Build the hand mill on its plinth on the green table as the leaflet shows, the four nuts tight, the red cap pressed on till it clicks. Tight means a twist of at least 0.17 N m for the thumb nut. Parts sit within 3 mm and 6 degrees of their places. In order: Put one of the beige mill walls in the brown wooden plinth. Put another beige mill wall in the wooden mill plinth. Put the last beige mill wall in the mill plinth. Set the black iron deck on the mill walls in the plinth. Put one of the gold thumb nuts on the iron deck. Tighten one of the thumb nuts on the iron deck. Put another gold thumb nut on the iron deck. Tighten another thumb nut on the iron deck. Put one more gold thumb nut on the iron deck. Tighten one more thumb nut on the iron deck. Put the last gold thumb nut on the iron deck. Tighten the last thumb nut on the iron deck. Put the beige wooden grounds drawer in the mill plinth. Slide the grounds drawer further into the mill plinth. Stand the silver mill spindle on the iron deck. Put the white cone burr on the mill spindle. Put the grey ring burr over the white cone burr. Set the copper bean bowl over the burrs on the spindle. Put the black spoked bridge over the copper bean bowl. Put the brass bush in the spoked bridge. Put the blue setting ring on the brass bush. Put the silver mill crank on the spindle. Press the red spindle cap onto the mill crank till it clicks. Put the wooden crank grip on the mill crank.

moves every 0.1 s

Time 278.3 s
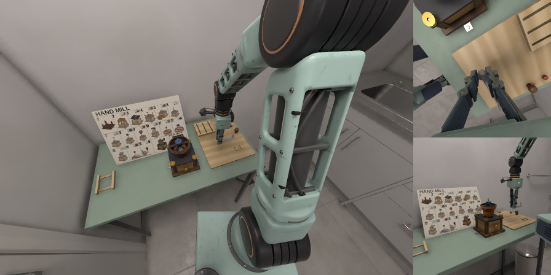C550 R515637357500600501492499600018e526508293

R459468489
R458470488
R457471488
R456471489
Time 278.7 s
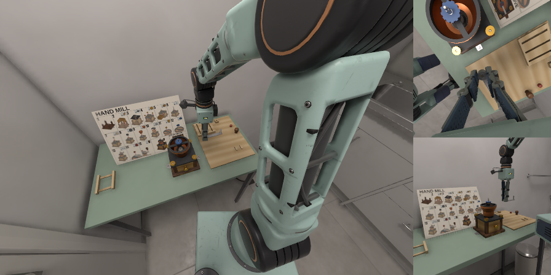C550 R495622352500600501492499600018e522505285

R456473488
R455475488499501500500
R454478488
R457485489
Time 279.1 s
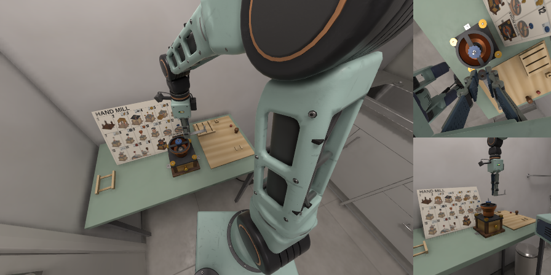C550 R475611347501600501493499600018e519504281

R464494490500500501500
R476503493
R487508497
R496507500
